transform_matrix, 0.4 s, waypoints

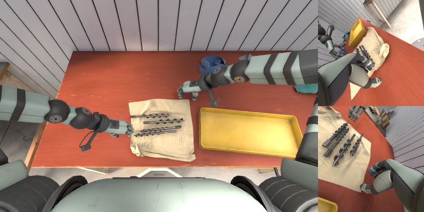R 476 -126 918, 0 -1 -100, 31 95 -1, 35, tips 13 16 104, 17 63 105, 3 63 105, -11 63 102. L 310 151 890, 0 0 -100, -11 99 0, 35, tips 13 -15 104, 18 -63 105, 4 -63 105, -10 -63 102. Base. Head 0 62. Camera 119 1 1515, 47 0 -88, 0 -100 0
right matrix: -0.951 0.308 -0.004 0.476 0.308 0.951 -0.008 -0.126 0.001 -0.009 -1.000 0.918; gripper: 0.035; thumb: 0.013 0.016 0.104; index: 0.017 0.063 0.105; middle: 0.003 0.063 0.105; ring: -0.011 0.063 0.102
left matrix: -0.994 -0.106 0.004 0.310 -0.106 0.994 -0.005 0.151 -0.004 -0.005 -1.000 0.890; gripper: 0.035; thumb: 0.013 -0.015 0.104; index: 0.018 -0.063 0.105; middle: 0.004 -0.063 0.105; ring: -0.010 -0.063 0.102
base: 0.000 0.000 0.000
head: 0.001 1.082

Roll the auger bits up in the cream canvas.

right thumb: 0.013 0.015 0.104; ring: -0.010 0.063 0.102
left matrix: -0.996 -0.093 0.001 0.312 -0.093 0.996 -0.005 0.145 -0.001 -0.005 -1.000 0.883; index: 0.018 -0.064 0.105; middle: 0.003 -0.064 0.105
head: 0.004 1.080
